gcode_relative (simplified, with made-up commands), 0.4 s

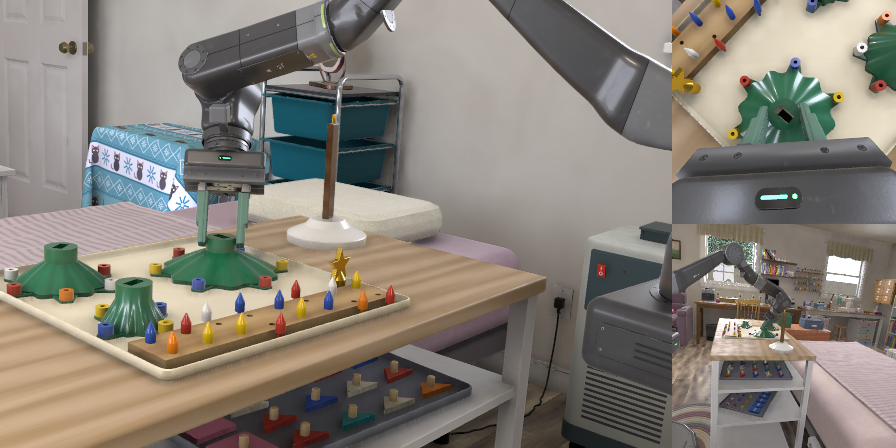R 598 350 855, -43 34 -84, 63 78 0, 40. Base. Camera -381 1074 1158, 70 -67 -22, -68 -73 6

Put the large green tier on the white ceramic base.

G91 G1 X0.6 Y-0.7 Z30.9 A-0.1 B0.1 C-0.3 S34.3
